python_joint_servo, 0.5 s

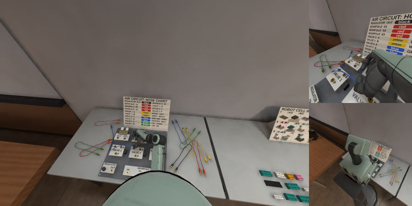R joints 1 -4 110 46 -80 -4, 484 188 105, -24 61 -75, 94 34 -2, 12, tips 22 35 128, 24 78 130, 8 53 86, -13 48 78. Torso joints 755. Base. Head 3 44. Camera 112 4 889, 72 4 -70, 5 -100 0
arm.servo_j([0.024, -0.068, 1.915, 0.799, -1.392, -0.076])
arm.gripper.move(0.012)
arm.move_thumb(0.022, 0.035, 0.128)
arm.move_index(0.024, 0.078, 0.130)
arm.move_middle(0.008, 0.053, 0.086)
arm.move_ring(-0.013, 0.048, 0.078)
torso.move(0.755)
base.move(0.000, 0.000, 0.000)
head.move(0.053, 0.769)

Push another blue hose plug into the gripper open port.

arm.servo_j([-0.371, 0.005, 1.955, 0.205, -1.154, 0.598])
arm.gripper.move(0.011)
arm.move_middle(0.008, 0.052, 0.090)
arm.move_ring(-0.013, 0.048, 0.080)
